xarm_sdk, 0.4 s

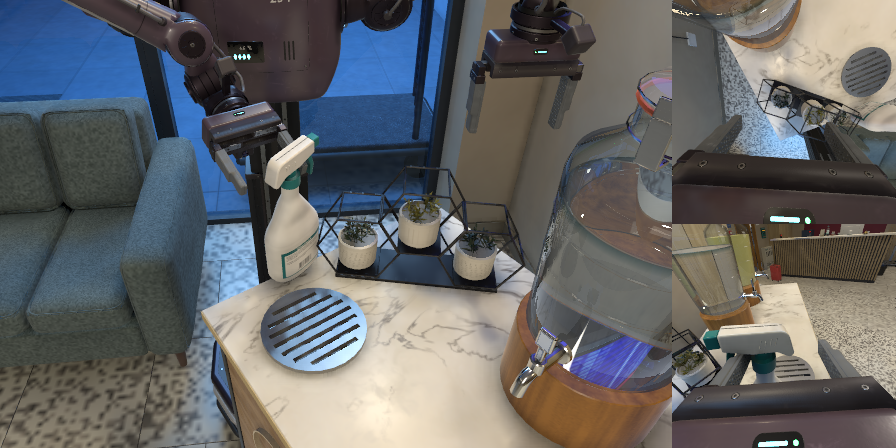R 438 3 251, 83 44 -34, 47 -88 1, 90. L 463 346 333, 0 0 -100, 0 -100 0, 110. Camera 1090 26 680, -77 9 -63, 11 99 0
right.set_servo_cartesian([438.2, 3.3, 250.6, 177.6, -70.0, 30.4])
right.set_gripper_position(692)
left.set_servo_cartesian([462.9, 346.4, 333.4, 179.9, 0.1, 0.0])
left.set_gripper_position(850)

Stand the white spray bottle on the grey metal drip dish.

right.set_servo_cartesian([449.3, -5.1, 253.2, 180.2, -70.4, 27.9])
left.set_servo_cartesian([462.6, 346.4, 333.4, 180.0, 0.1, 0.0])
